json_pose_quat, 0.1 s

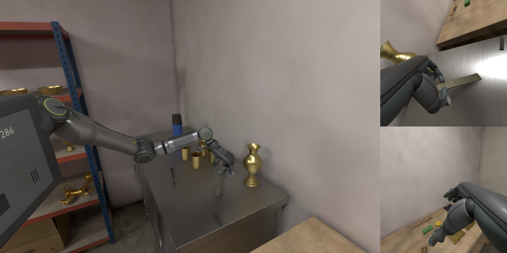R 607 -425 501, 61 44 -66, 76 -57 33, 114, tips 18 -13 147, 25 124 148, 5 125 149, -15 125 145, -33 123 122. L 760 432 61, 1 2 -100, -82 57 1, 7, tips 21 -37 129, 22 -70 130, 8 -54 75, -12 -51 66, -26 -50 60. Camera 527 -390 653, 7 94 -34, 99 -10 -5
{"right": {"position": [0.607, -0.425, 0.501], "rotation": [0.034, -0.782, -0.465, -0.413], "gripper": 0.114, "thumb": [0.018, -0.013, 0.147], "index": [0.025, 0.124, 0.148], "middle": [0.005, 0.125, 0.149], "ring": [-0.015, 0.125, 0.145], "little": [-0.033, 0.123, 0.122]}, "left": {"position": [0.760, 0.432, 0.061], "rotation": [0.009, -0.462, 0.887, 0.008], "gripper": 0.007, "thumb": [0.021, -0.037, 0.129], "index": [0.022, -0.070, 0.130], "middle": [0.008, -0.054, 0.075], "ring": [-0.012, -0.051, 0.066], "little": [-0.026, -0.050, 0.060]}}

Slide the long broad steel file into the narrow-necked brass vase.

{"right": {"position": [0.607, -0.425, 0.500]}, "left": {"position": [0.771, 0.436, 0.095], "rotation": [0.104, -0.448, 0.886, 0.057], "gripper": 0.000, "thumb": [0.022, -0.049, 0.123], "index": [0.024, -0.058, 0.123], "middle": [0.008, -0.053, 0.075]}}
